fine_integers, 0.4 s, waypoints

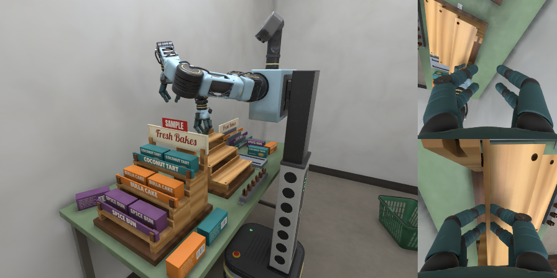R 387 101 196, -6 1 -100, -100 3 6, 1, tips 19 -8 129, 19 9 130, -19 10 130, -19 -8 129. L 444 282 407, 9 -23 -97, 93 37 -1, 30, tips 19 23 131, 19 -23 131, -19 -23 131, -19 23 131. Base. Camera -256 1057 532, 51 -80 -31, -84 -53 0
38743,10126,19620,21555,-22305,-750,114,1857,-815,12884,1857,919,13012,-1857,980,13025,-1857,-762,12901,44352,28190,40669,16408,24311,-2094,3001,1854,2300,13096,1857,-2321,13096,-1857,-2331,13079,-1857,2323,13122,0,0,0

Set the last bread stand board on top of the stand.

38672,10114,19393,21578,-22315,-750,0,1855,-921,12891,1857,1019,13014,-1857,1080,13023,-1857,-863,12901,44356,28179,40673,16408,24307,-2074,3009,1854,2252,13142,1857,-2399,13102,-1857,-2337,13073,-1857,2305,13122,-17,20,2
